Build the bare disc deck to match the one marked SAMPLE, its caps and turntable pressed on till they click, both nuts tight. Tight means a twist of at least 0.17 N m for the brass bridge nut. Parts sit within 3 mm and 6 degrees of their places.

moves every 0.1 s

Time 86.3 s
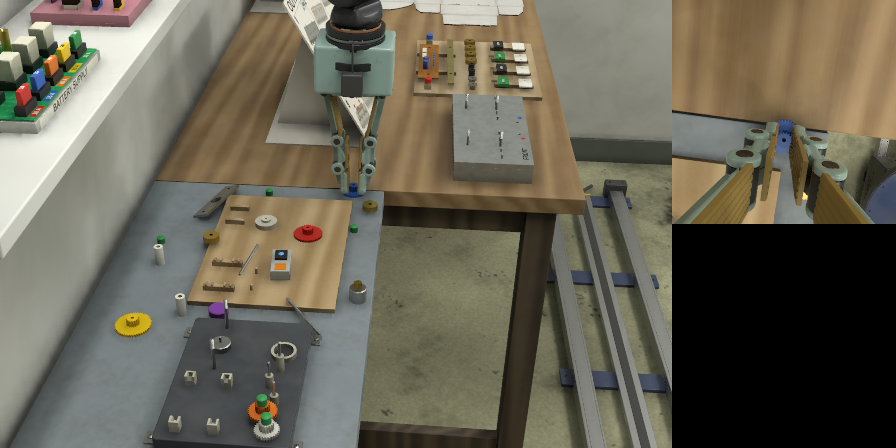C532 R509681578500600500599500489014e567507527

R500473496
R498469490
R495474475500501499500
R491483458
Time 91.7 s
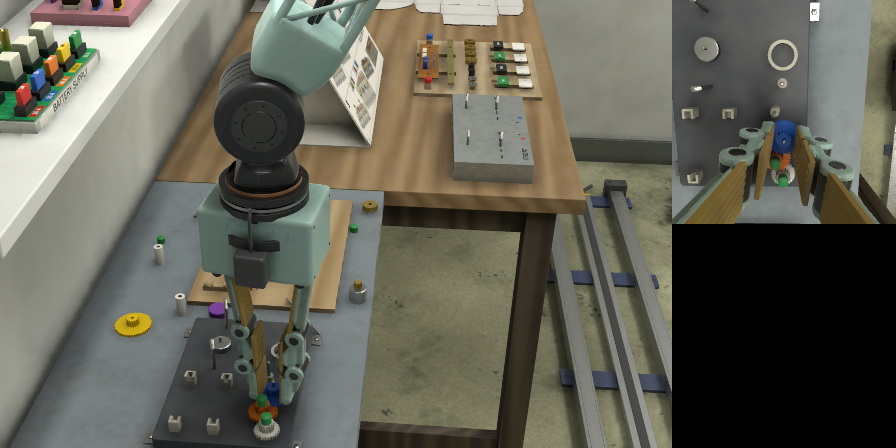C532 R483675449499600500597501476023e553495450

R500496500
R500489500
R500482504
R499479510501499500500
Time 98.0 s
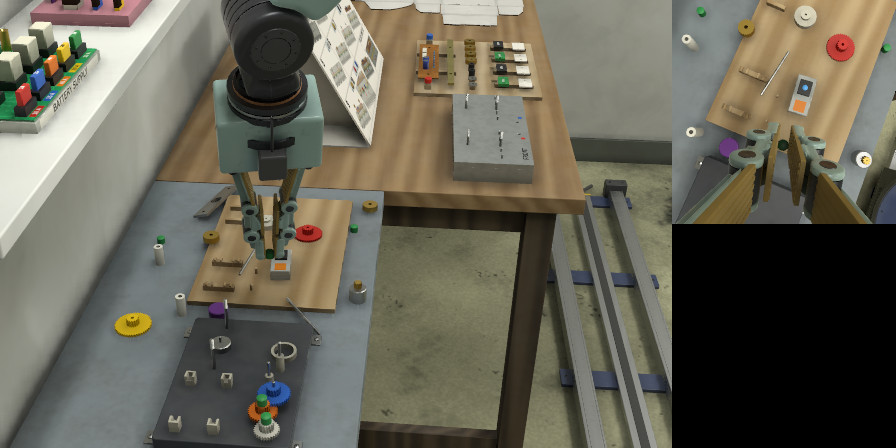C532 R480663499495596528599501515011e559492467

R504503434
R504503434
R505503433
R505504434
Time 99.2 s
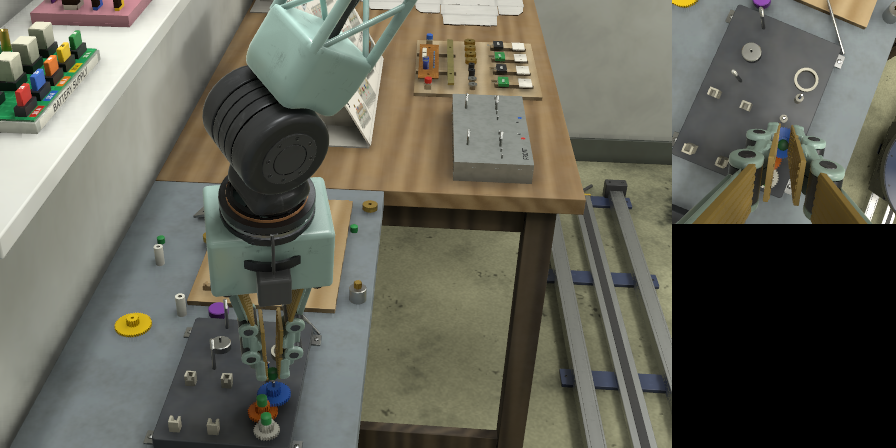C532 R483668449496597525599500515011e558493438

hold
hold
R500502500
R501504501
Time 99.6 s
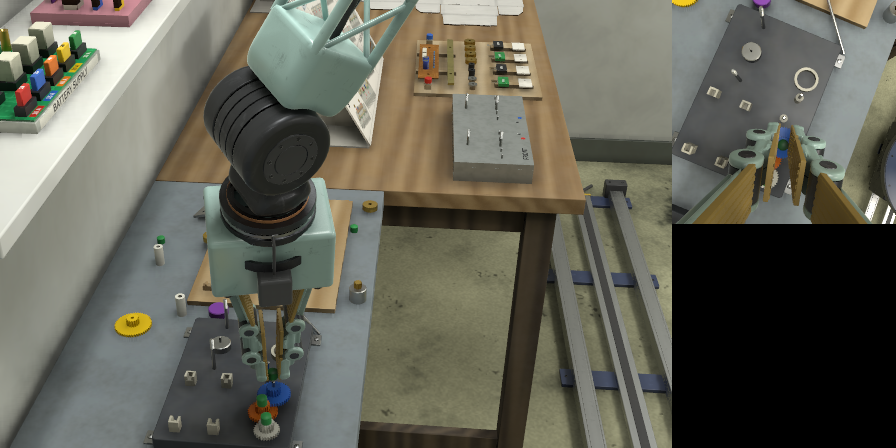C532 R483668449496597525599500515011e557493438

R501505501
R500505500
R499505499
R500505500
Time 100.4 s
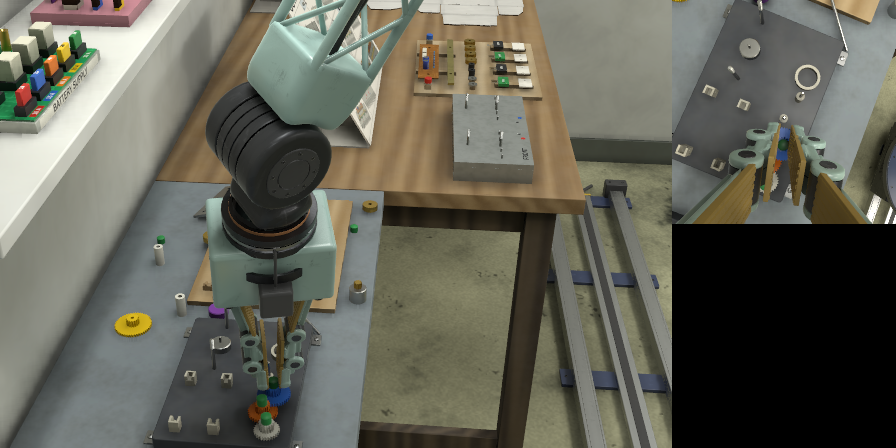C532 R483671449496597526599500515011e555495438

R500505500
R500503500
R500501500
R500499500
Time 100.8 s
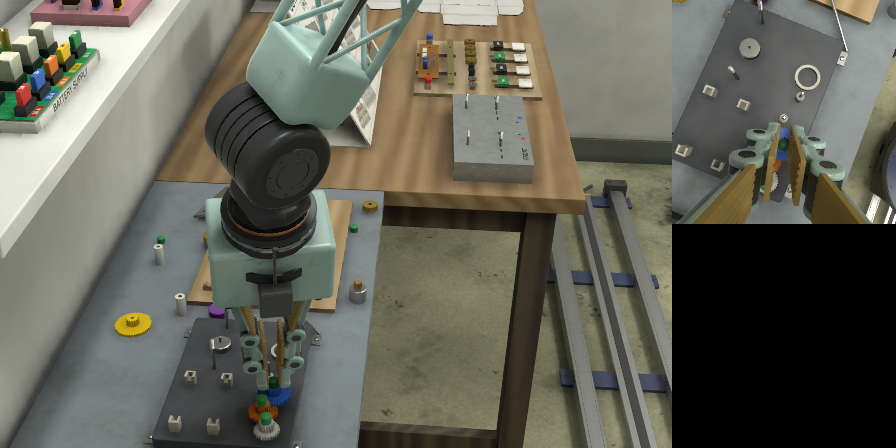C532 R483671449496597526599500515011e555495438

hold
hold
R500499500500500500510
R500499500500500500509
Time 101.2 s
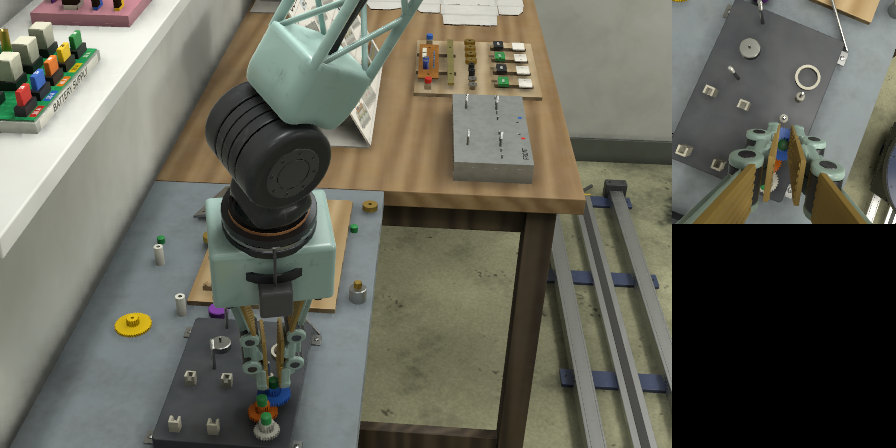C532 R483671449496597526599500515011e555495438

hold
hold
hold
hold
R500496500
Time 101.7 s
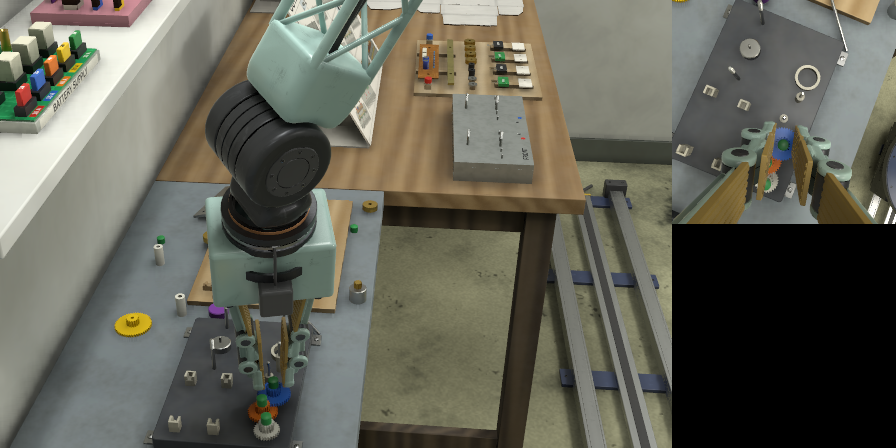C532 R483671449496597525599500515020e555494438

R500490500
R501486506
R502488516499500500500
R503491531497500499500
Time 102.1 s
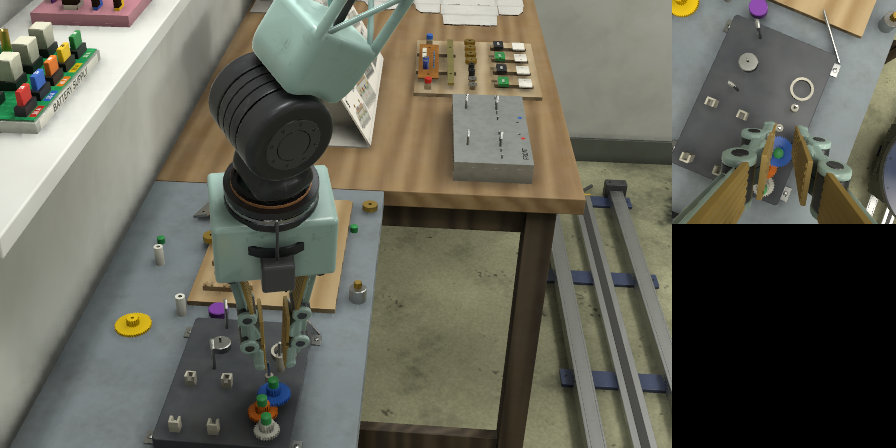C532 R483666452496597525599500515020e559492440

R504491546496500499500
R504490557495500499505
R505490561495500499500
R505491562496500499500
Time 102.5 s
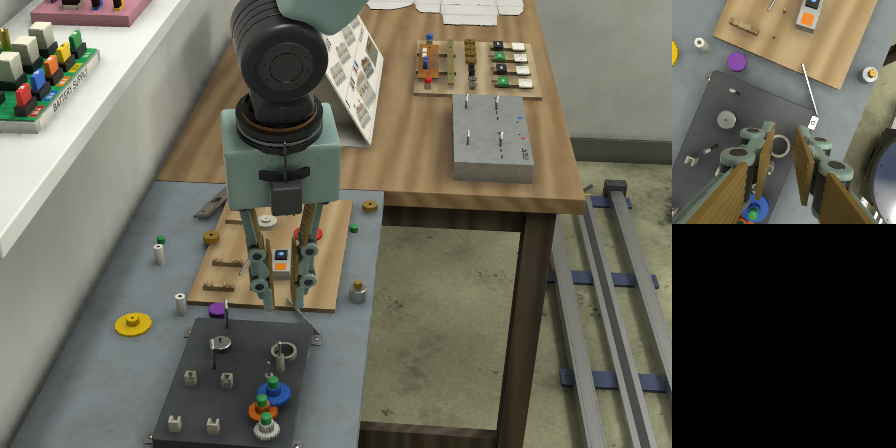C532 R485662478497599516599500515025e563489456

R506492562497500500500
R506496561497500500500
R505503560497500499500
R505510560497501499500
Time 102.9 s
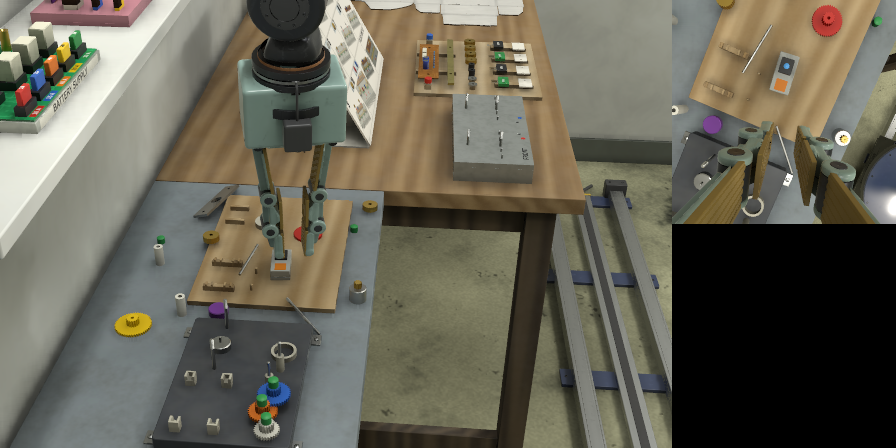C532 R487661504498600509599501516025e565489474

R505514561497501499500
R506515560497500499500
R505517560498500499500
R505515555498500499500
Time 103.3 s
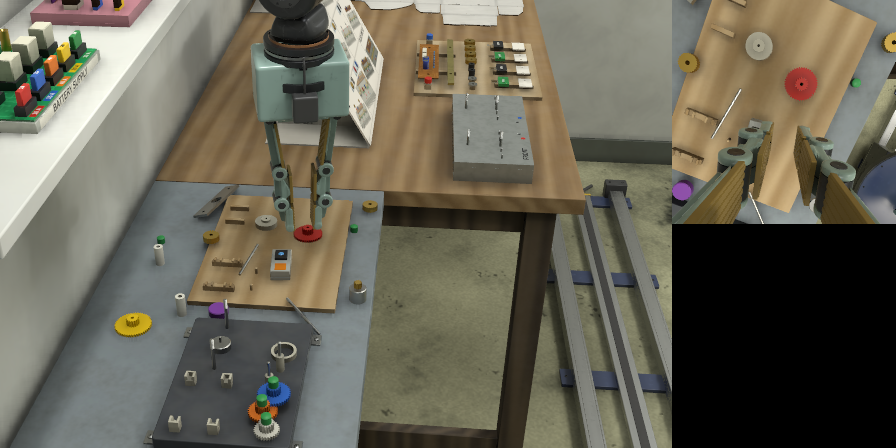C532 R490668531500600502599500515025e562495492

R504513548498500500500
R503512534
R502512518501500500500
R500511505
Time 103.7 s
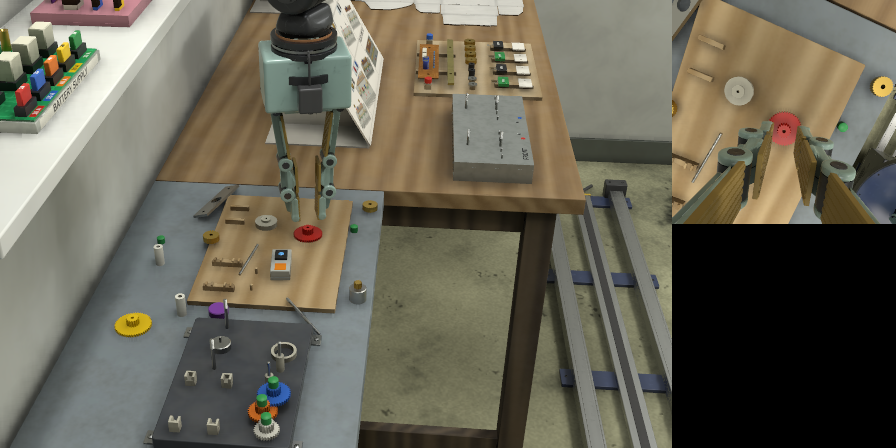C532 R491673543500600499599500515025e560501504

R500508500
R500505499
R499503500
hold
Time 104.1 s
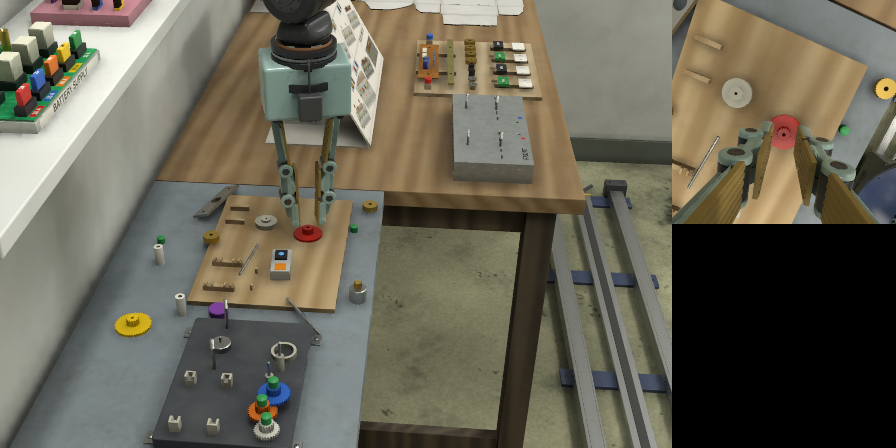C532 R491675543500600500599500515025e559502504

hold
hold
R500502500
R500504500
R500509500
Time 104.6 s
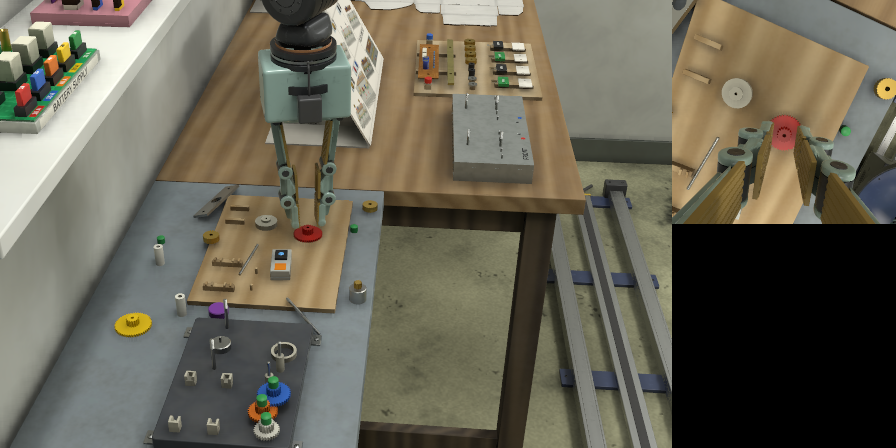C532 R491676543500600500599500515025e558502504

R500512499
R500511500
R500506500
hold
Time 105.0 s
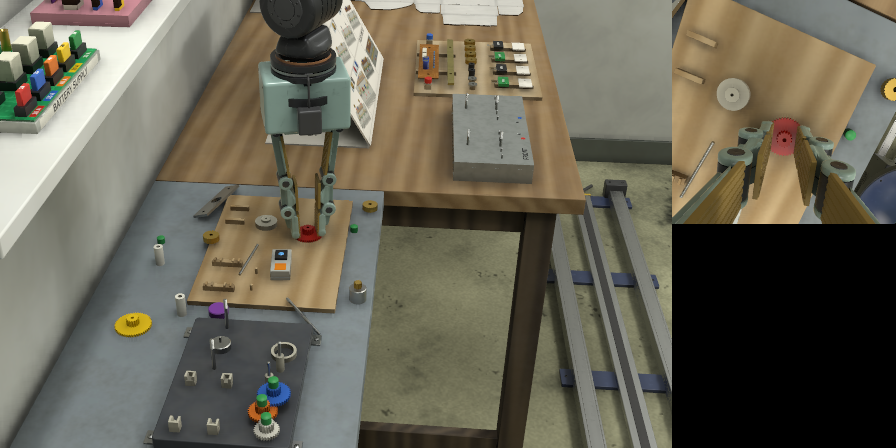C532 R491680543500600500599500515025e556504506

hold
R501500500500500500475
R500500500
R500500500
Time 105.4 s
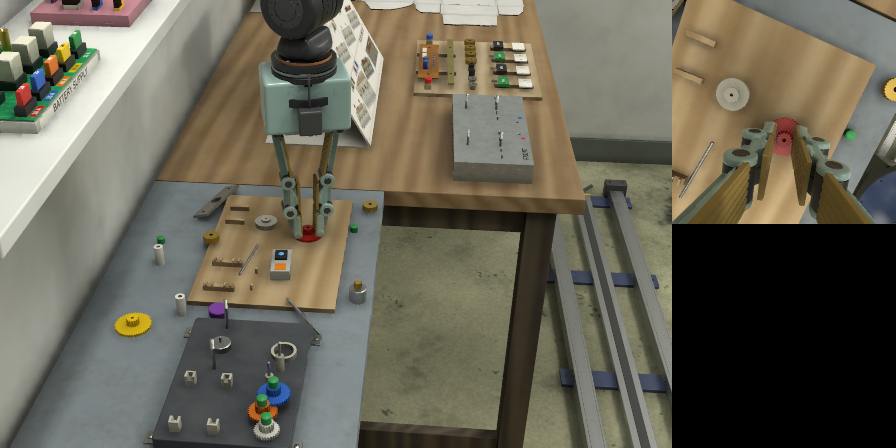C532 R491680543500600500599500515015e556504506

hold
hold
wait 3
R500492500
R500483499
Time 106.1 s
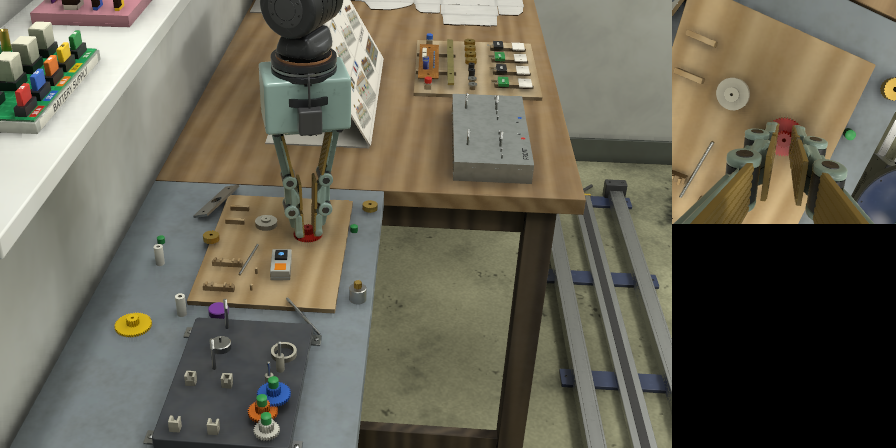C532 R491679543500600500599500515014e557504505

R500475493
R498474485
R496478467
R494485450
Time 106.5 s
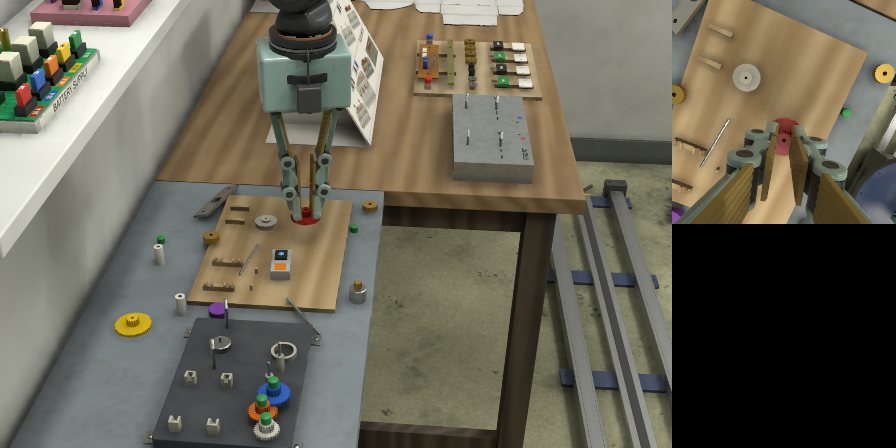C532 R490668536499600500599501515014e562497498

R493489439
R493488436
R493489435
R492491435
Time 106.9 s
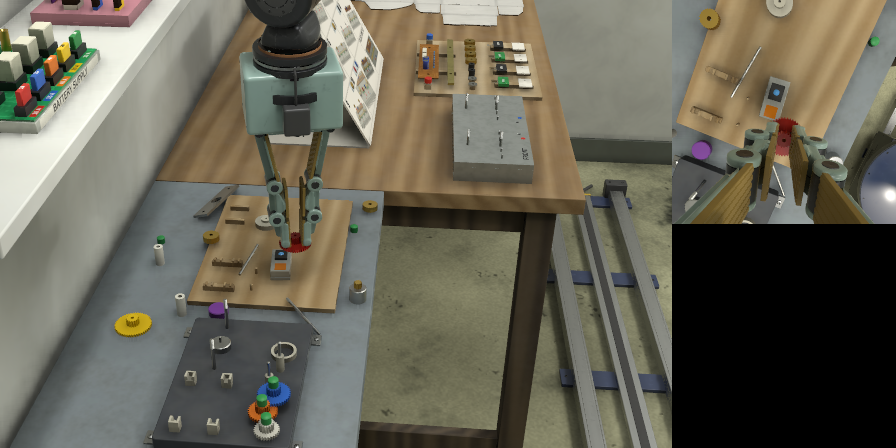C532 R487664509500600503599500515014e563492481

R492495435
R492498435
R493502434
R493503434
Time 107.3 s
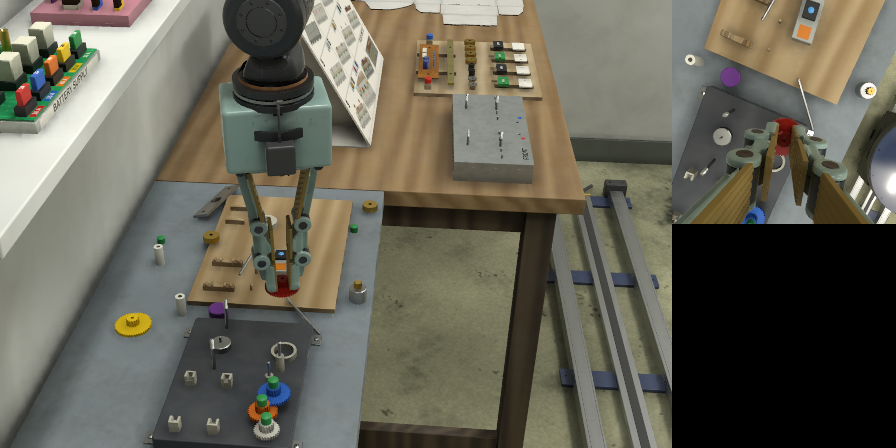C532 R484662484500600503599500515014e562490466

R493503437
R494503444
R496505462
R498507480
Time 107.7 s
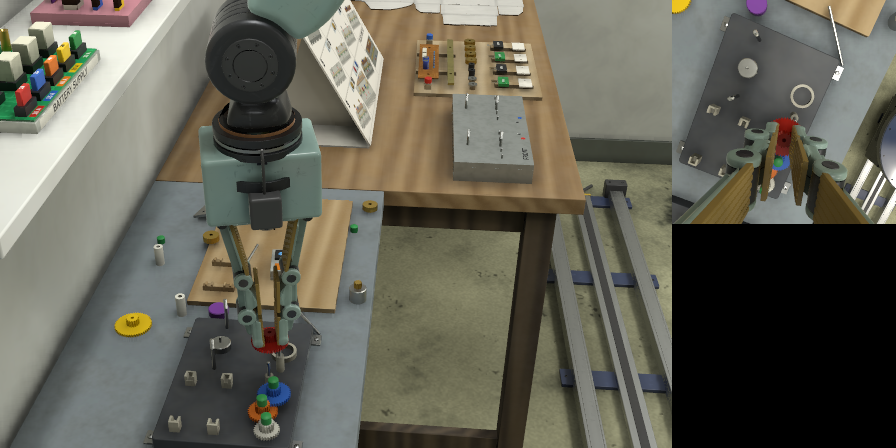C532 R481664458500600503599499515014e560491454

R499508493
R499508499
hold
hold
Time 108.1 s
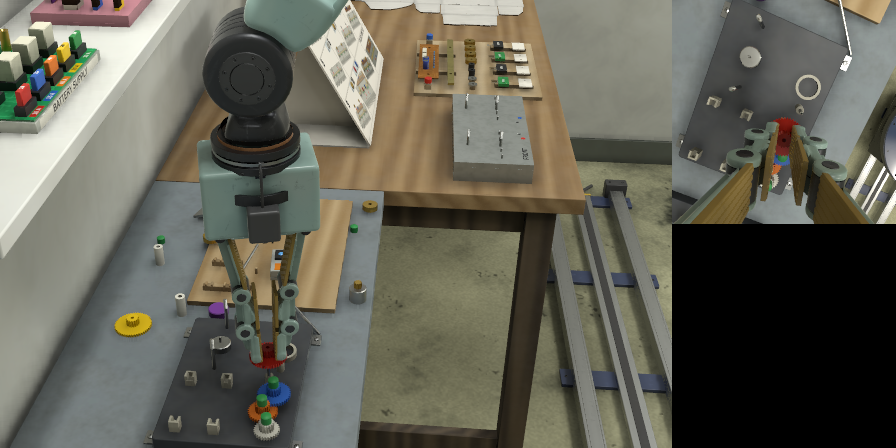C532 R481666456500600500599500515014e558492454

hold
hold
hold
R500502500
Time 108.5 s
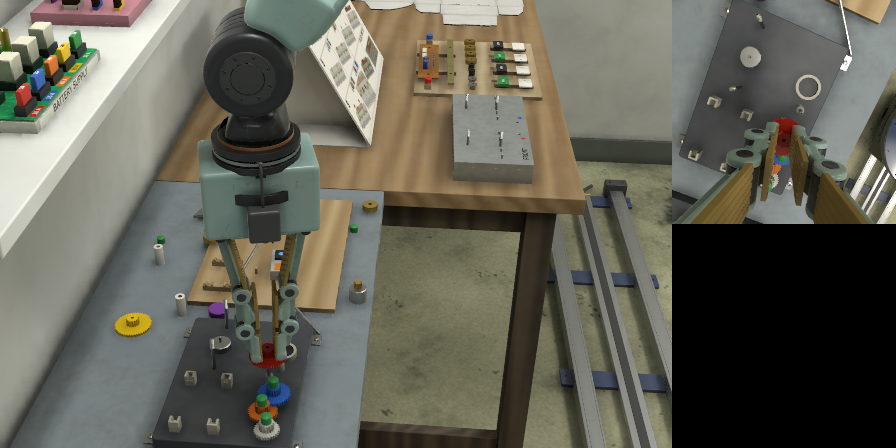C532 R481666456500600500599500515014e558492454

R500504500
R500505500
R500505500
R500505500
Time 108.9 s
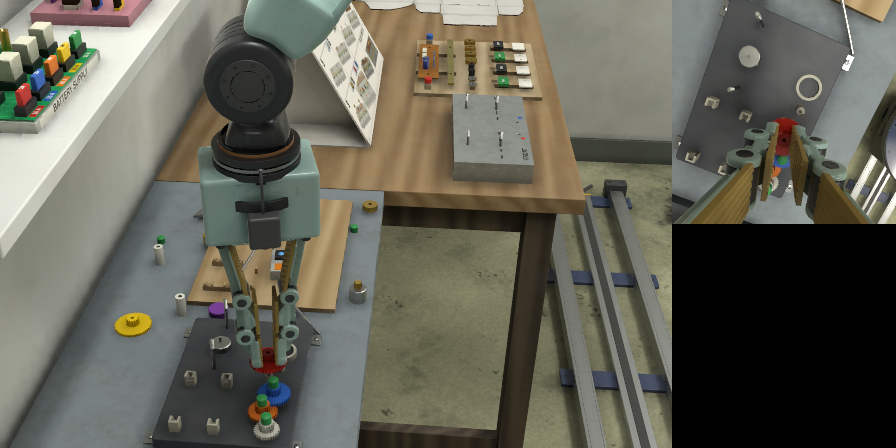C532 R481668456500600500599500515014e556493454

R500505500
R500505500
R500505500
R500505500
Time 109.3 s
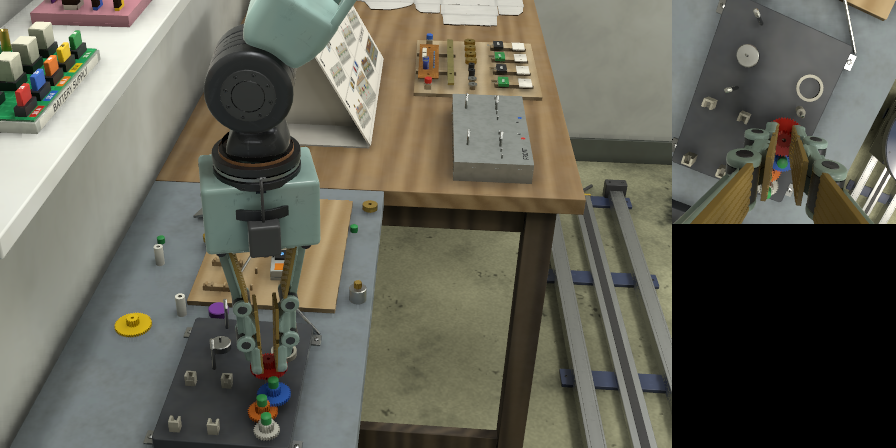C532 R481671456500600500599500515014e555494454

R500504500
R500504500
R500505500
R500505500
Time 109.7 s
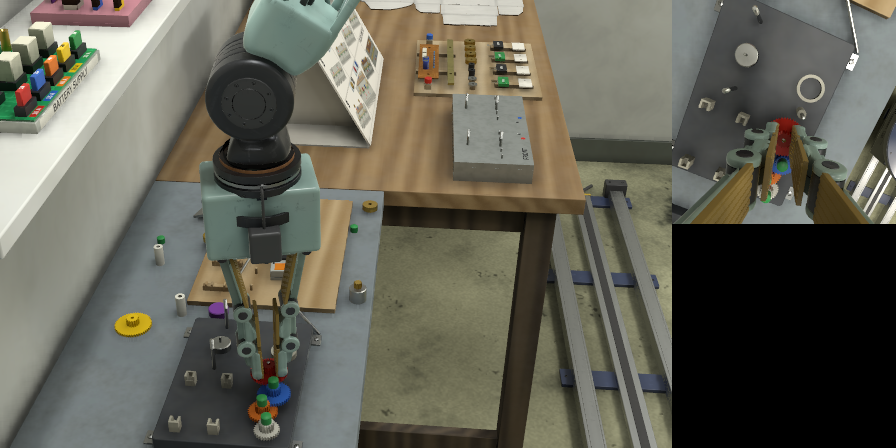C532 R481673456500600500599500515014e554495454

R500505500
hold
R500500500
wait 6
R500500500500500500510
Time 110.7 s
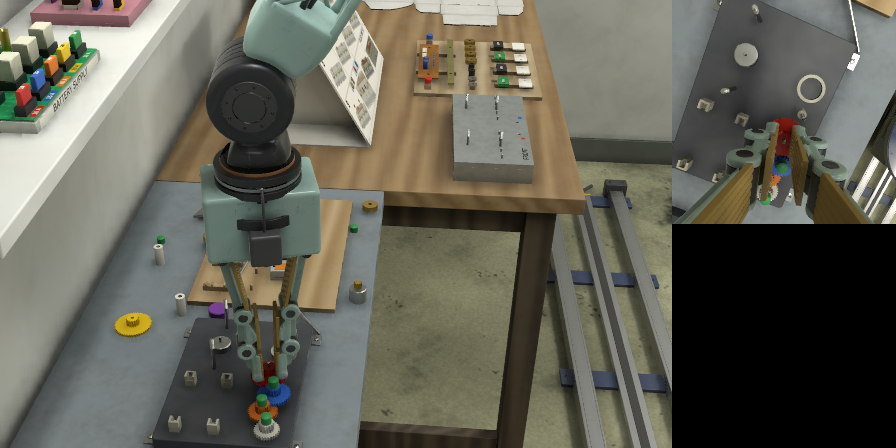C532 R481674456500600500599500515014e553495454

R500500500500500500509
hold
hold
R500496500
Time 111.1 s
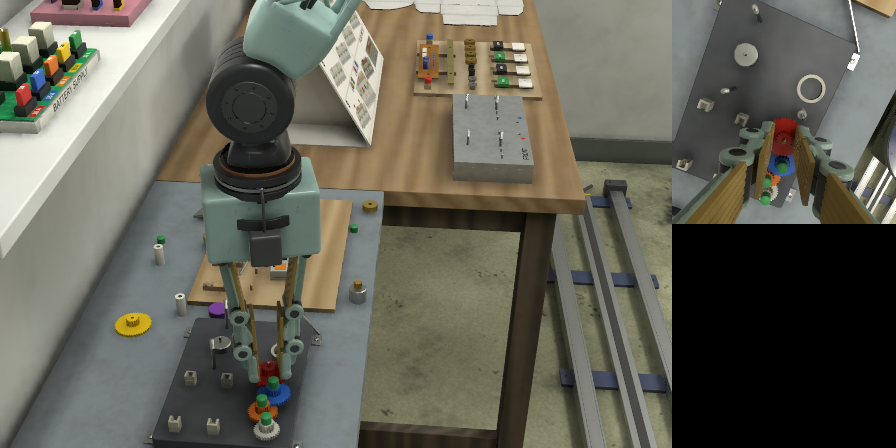C532 R481674456500600500599500515023e553495454

R500490500
R501483503500499500500
R503480508500497500500
R507482521500492499500
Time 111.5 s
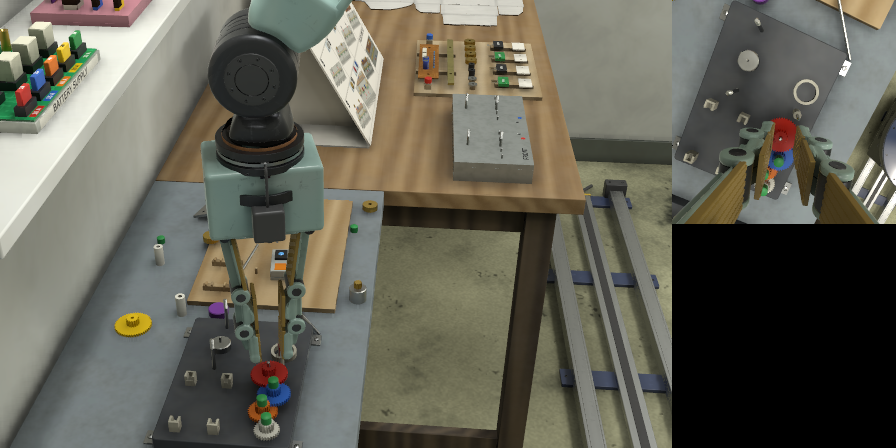C532 R482666458500600500598500519023e558492455

R512491537500485499500
R515497551500480498500
R518497557500477498500
R519497558500477498500
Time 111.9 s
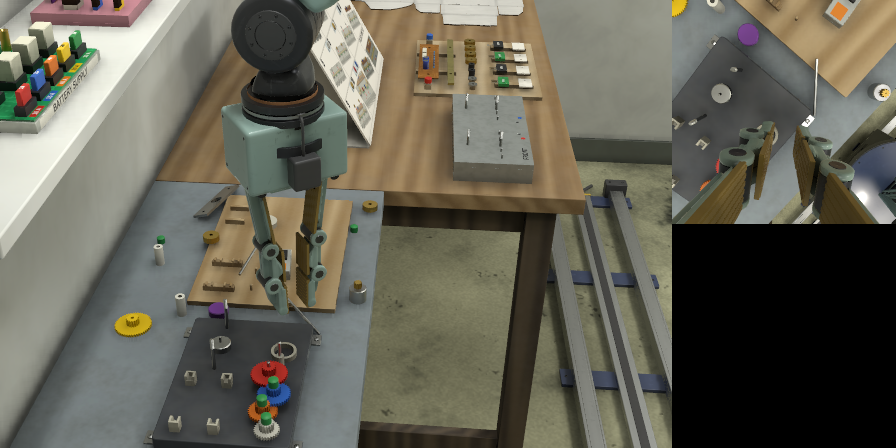C532 R489664480501600499588499548023e562490466

R520498559500477498500
R519500558500477498500
R519501557501477497500
R518504557501477497500
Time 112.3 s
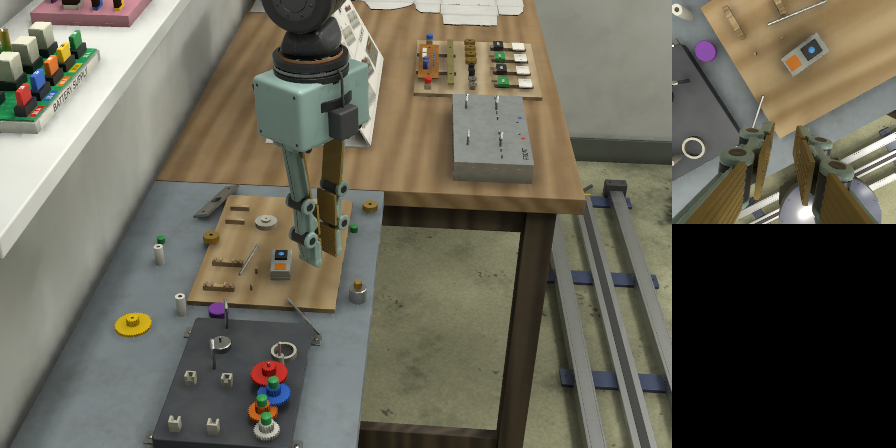C532 R497664505503600498566499575023e566489480

R518508557501477498500
R519510558501477498500
R519510558501477498500
R519510558501477498500
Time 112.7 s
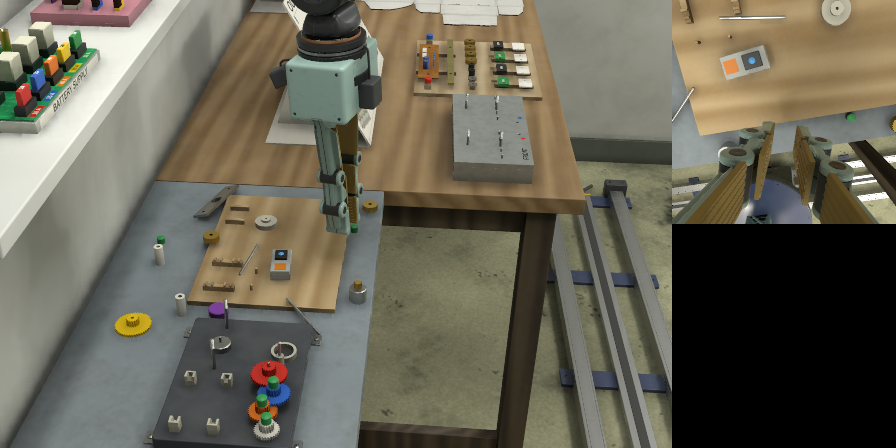C532 R505668530506600497536501593023e567492495

R519510556501478498500
R515510547501481498500
R510510533501487499500
R506512518502493499500
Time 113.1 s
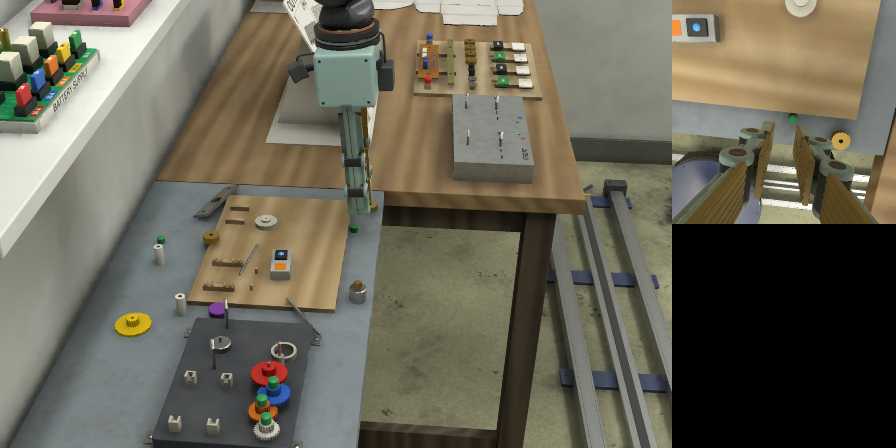C532 R511672547508600496513503599023e568497507

R502515507503497499500
R499515501
R499511499
R500505499
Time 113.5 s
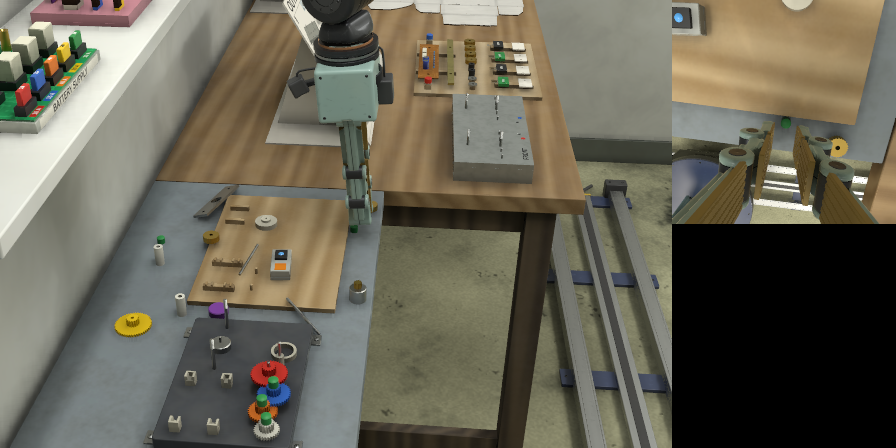C532 R511677548509600499511500599023e564500509

hold
hold
hold
R500505501
R501510501
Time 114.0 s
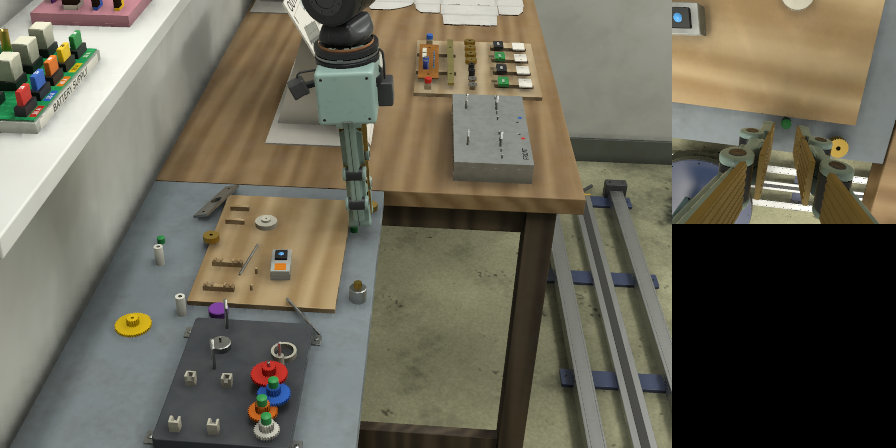C532 R511678548508600499511500599023e564500509

R500512500
R500510500
R500507500
hold
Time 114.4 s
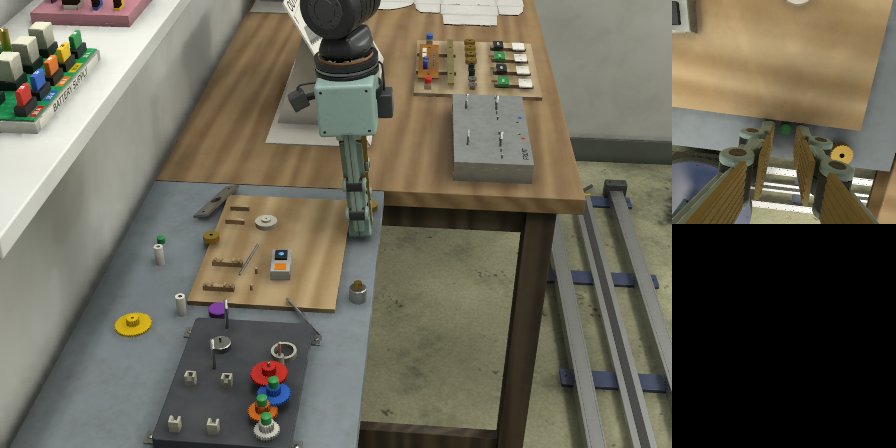C532 R511682548509600499512500599023e562503511

hold
R500499500500500500477
R500500500
hold
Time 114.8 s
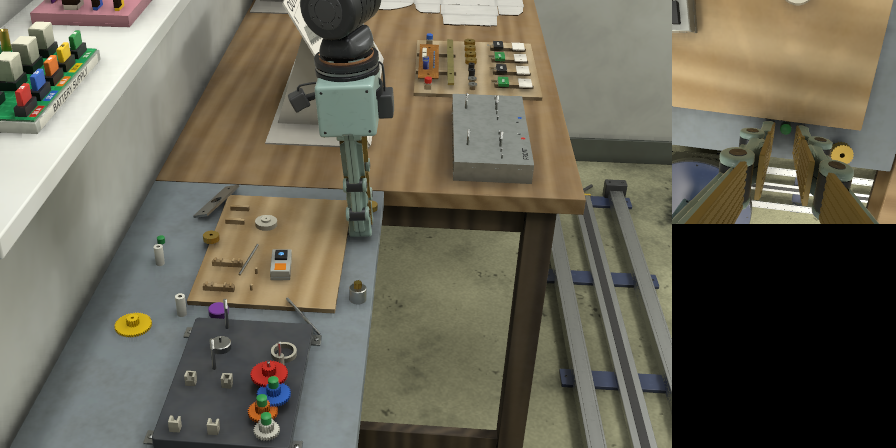C532 R511682548509600499512500599018e562503511

hold
hold
hold
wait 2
R500493500
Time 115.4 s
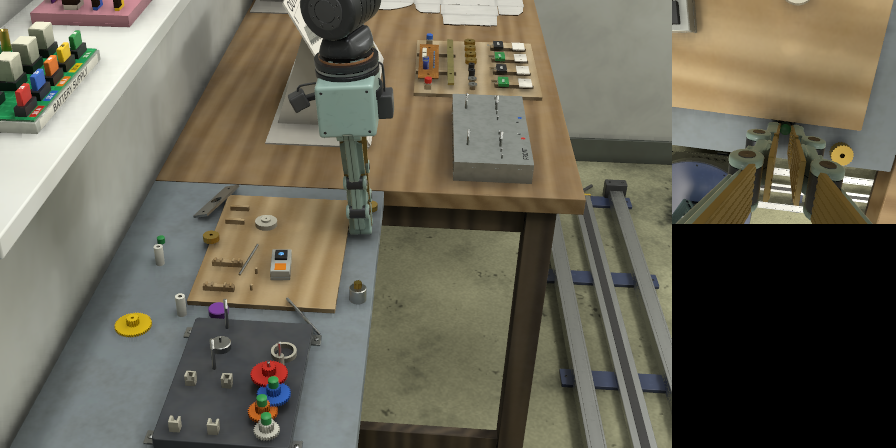C532 R511682548509600499512500599011e562503511

R500484499
R499474496500499500500
R497470490500496500500
R492476475499490500500
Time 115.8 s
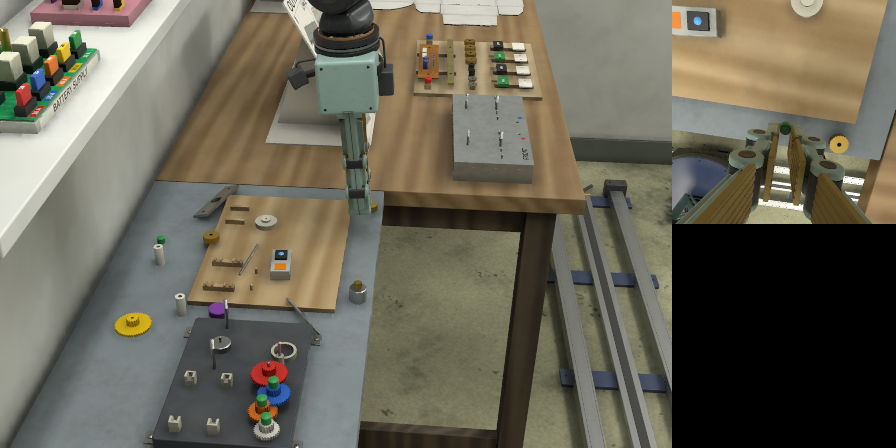C532 R510671545508600500507500600011e567497506

R487488458499484500500
R482496446500480500500
R481496441500479500500
R481495440499478500500
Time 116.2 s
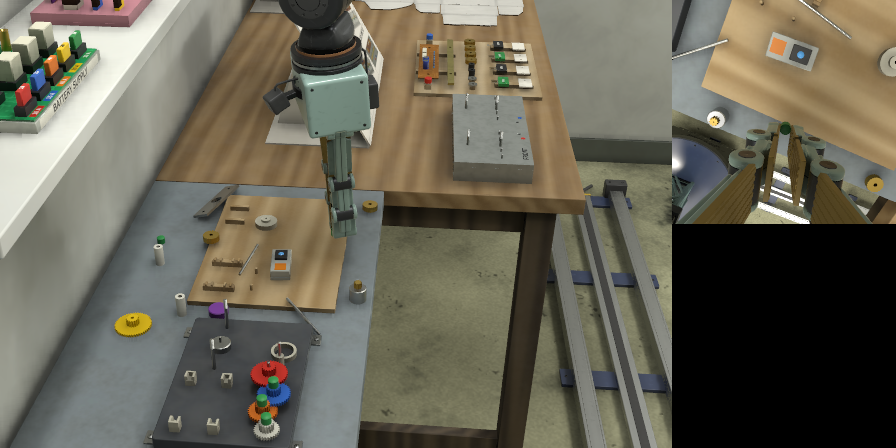C532 R503669522508600504477498597011e565493491

R481496440497477501500
R481496439497477501500
R481496440498478500500
R481495439498478500500
